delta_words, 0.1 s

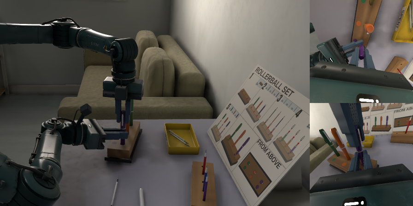R -77 467 855, 88 19 43, 44 -1 -90, 13. L -76 415 855, -1 100 1, 99 1 -10, 15. Base. Camera 548, 2 39 92, 100 -5 0

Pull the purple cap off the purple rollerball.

R right 0 tipaway 0 close 13 L up 20 tipaway 0 close 15 B500500500
